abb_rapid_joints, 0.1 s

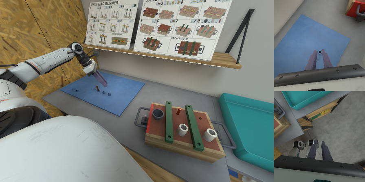R joints 124 72 -99 125 -68 102 -110, 330 -300 198, 0 1 -100, -26 -97 -1, 20. L joints 98 103 -90 85 -74 83 -51, 362 605 119, 35 -22 -91, -53 -85 0, 24. Torso joints 296. Base. Head 45 38. Camera 132 61 478, 56 55 -61, 70 -71 0
T_ROB_R: MoveAbsJ [124.2,71.7,-99.2,125.1,-67.5,102.4,-109.9], vmax, fine, tool0;
T_ROB_R: g_MoveTo 19.9;
T_ROB_L: MoveAbsJ [98.4,103.4,-89.7,84.7,-73.7,82.9,-50.9], vmax, fine, tool0;
T_ROB_L: g_MoveTo 23.6;
Set_torso [296.1];
Set_base [0.0,0.0,0.0];
Set_head [44.6,37.8];

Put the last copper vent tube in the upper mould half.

T_ROB_R: MoveAbsJ [124.2,71.7,-99.2,125.1,-67.5,102.5,-109.9], vmax, fine, tool0;
T_ROB_L: MoveAbsJ [96.8,101.5,-89.3,72.8,-72.8,84.5,-59.5], vmax, fine, tool0;
